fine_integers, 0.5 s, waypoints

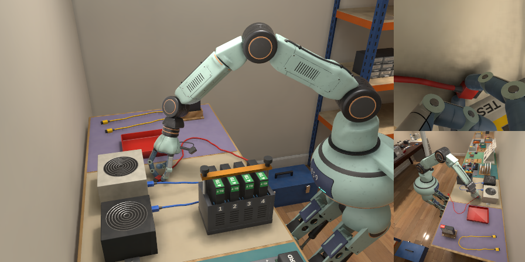R 607 -107 11, 29 26 -92, 69 61 39, 26, tips 0 29 103, 16 8 145, -16 7 145. Base. Camera 688 898 757, -18 -85 -49, -98 22 -2
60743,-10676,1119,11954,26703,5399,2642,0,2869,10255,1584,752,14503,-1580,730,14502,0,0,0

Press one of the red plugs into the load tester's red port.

60500,-11174,3463,13494,25791,5175,1143,0,2860,10280,1002,605,14299,-969,656,14307,5,1,1
